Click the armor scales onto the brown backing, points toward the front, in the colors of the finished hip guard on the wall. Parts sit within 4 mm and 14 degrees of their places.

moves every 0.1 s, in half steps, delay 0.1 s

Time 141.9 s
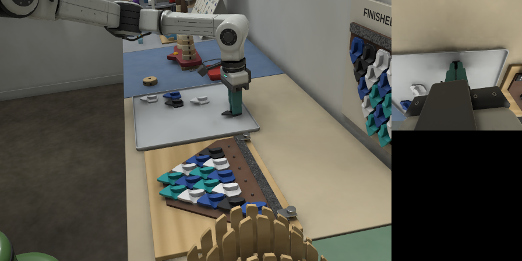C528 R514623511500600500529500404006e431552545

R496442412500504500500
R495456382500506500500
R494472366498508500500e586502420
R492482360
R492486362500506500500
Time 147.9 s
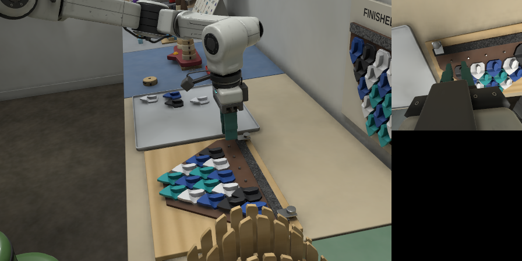C528 R504614464500600499517499401023e447552530

R478498629e447506554
R476500627e450504546
R476502627500498500500e452502540
R478502627
R478504629
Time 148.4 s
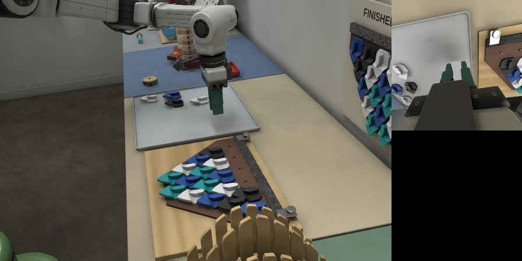C528 R498614499501600499518499402023e425550550

R478506629502498500500
R476508627e475504511
R478510621500498500500e488500505
R481510611e500502500
R484508583500498500500
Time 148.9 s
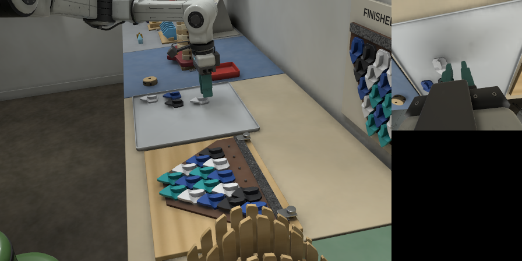C528 R492617532500600499519499402023e407548559

R490506554
R495504526
hold
hold
hold
hold
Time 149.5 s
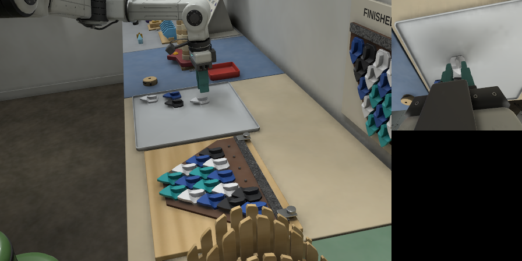C528 R491618539500600500520500402023e404548559

R498498498
R498498496
hold
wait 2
R496516500
R496534498
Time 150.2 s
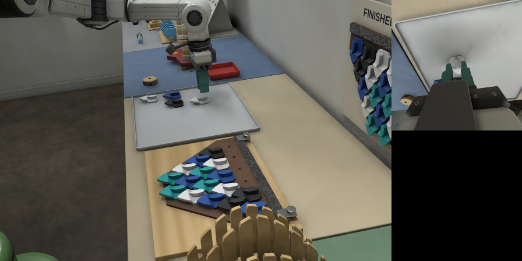C528 R491618539500600500520500402023e404549559

R496536498
R498526500500502500477
R498516500
R498510500
hold
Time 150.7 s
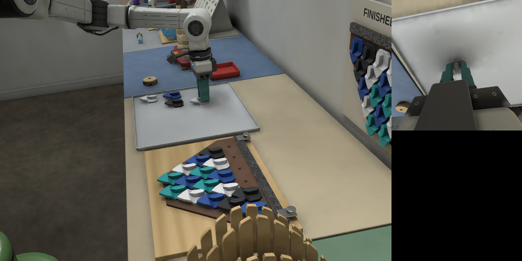C528 R491625539500600500519500402023e404553558

hold
hold
hold
hold
hold
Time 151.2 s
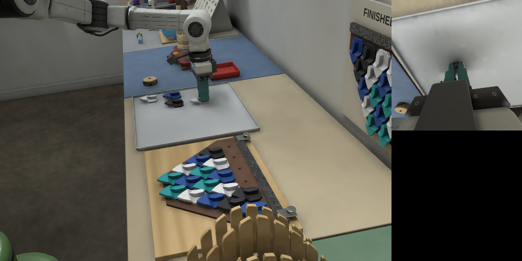C528 R491626539500600500519500402009e404553558

hold
hold
hold
R498482498
R498464494e557490485
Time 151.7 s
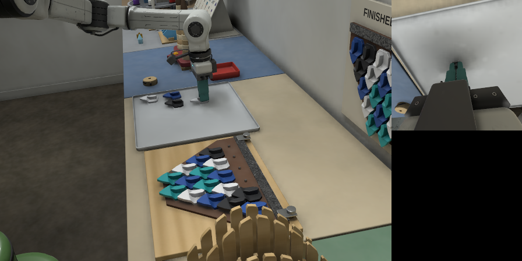C528 R491625539500600500519500402006e404552558

R503452468e565486483
R509450436e577492476
R514458405e594502464
R517472387e604512453
R518482379e609514445
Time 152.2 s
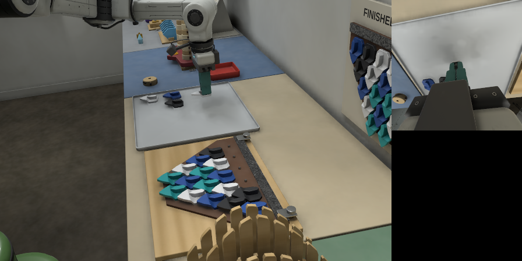C528 R494614520500600500519500402006e413548557

R518488377e611516437
R518490375e609518431
R518494375498502500500e608520423
R518494375e604520415
R518496375e600518409
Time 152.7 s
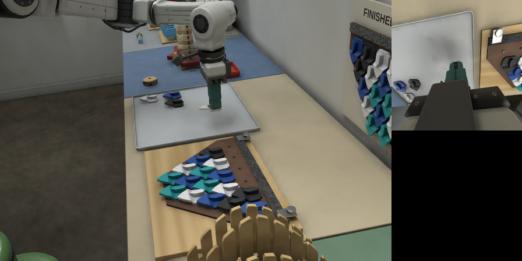C528 R500611488500600500518500402006e433550544

R518498375500502498500e597514402
R516500377e591514396
R516502377e583514392
R516502375e577514385
R518504375e570512379
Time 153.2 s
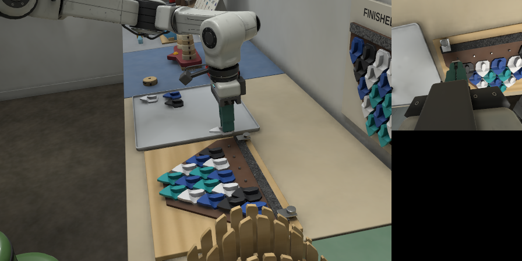C528 R505612455500600500518500402006e453550523

R516506377500502500500e560512377
R513508382e550510378
R513510394e539510384
R510508422e524510409
R504506450e513512433
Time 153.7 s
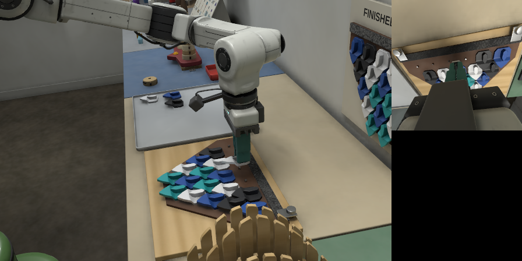C528 R510614427500600501517501401006e465550499

R499502474e506510456
R496500490
hold
hold
hold
hold
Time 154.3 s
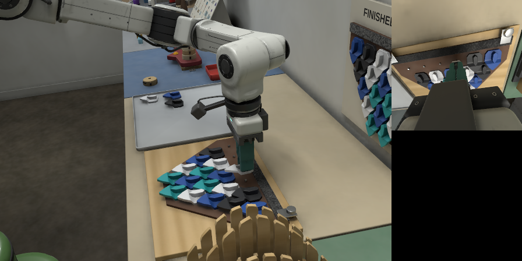C528 R511615424500600500517500401006e465550496

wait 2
R498514498
R498530500
R496532500
R496524498
R496520496
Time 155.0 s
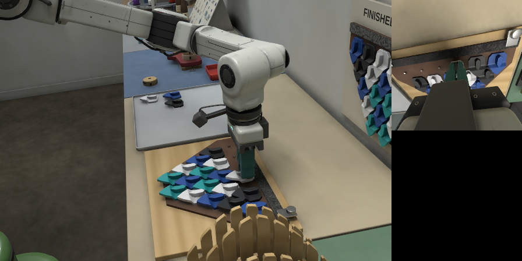C528 R511621424500600500517500401009e464553496

R496520498
R496518498
R496524498
R496510498
R496498498500502498500
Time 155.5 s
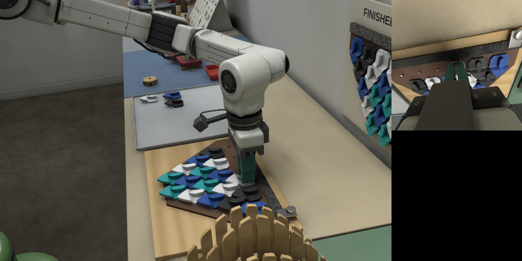C528 R511622424500600500517500401010e464554495

R496494498
hold
hold
R496494500500500500512
R496496500
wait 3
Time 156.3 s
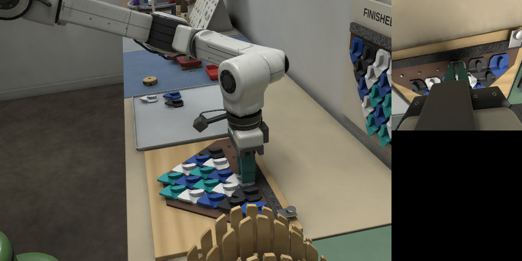C528 R511622424500600500517500401018e464555495

hold
hold
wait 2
R496482500
R490468510e506490492
R474466545
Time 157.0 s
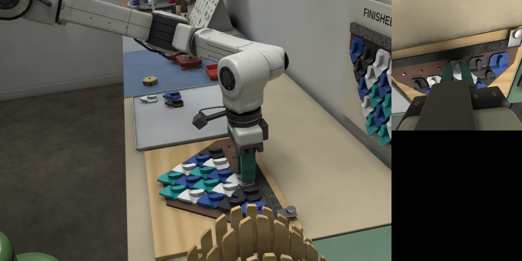C528 R510619425500600500517500401023e464553497

R458474580500502500500
R449482604500504500500e462514584
R443488609500504500500e452512590
R441490613500504500500e444512587
R441492615500504502500e436512583
